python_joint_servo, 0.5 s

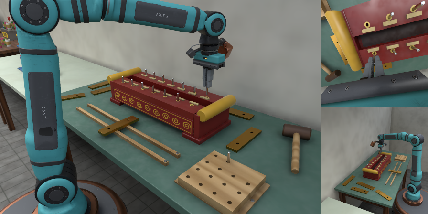R joints 21 2 101 0 77 -25, 630 -218 931, 0 0 -100, -6 100 0, 7. Camera -94 -809 1280, 57 70 -43, 76 -65 -3
arm.servo_j([0.367, 0.027, 1.764, 0.002, 1.347, -0.431])
arm.gripper.move(0.007)

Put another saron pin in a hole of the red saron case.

arm.servo_j([0.367, 0.037, 1.808, 0.001, 1.294, -0.431])
arm.gripper.move(0.000)
